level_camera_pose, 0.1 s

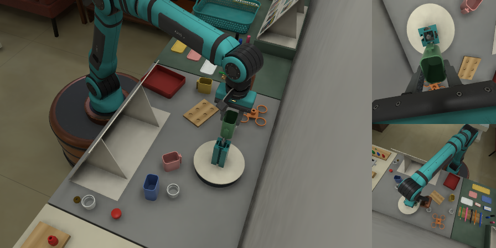R 162 724 612, 0 100 0, -92 0 38, 40. Base. Camera 932, 2 78 63, 100 -3 0
R541681403500600500408500538040 B500500500

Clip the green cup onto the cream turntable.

R541682403500600500407500538030
